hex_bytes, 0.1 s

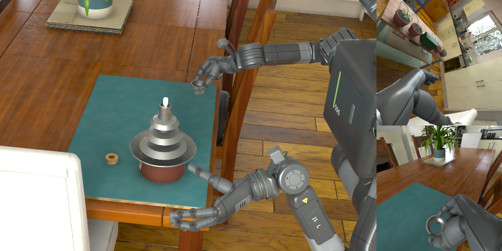R 105 1041 1824, -60 79 -14, -22 0 97, 29, tips 15 14 124, 15 72 125, 6 44 65, -10 41 58, -21 40 52. L 45 827 992, -95 1 31, 28 -40 87, 96, tips 15 12 123, 21 -106 124, 4 -106 125, -13 -107 122, -28 -104 102. Base. Camera 1958, 4 55 83, 100 -6 0

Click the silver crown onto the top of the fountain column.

8E67577A385A801790D90800800800800800800800800800800800800800800800800800800800800800000800800800800800800800800800800800800800800800800800800
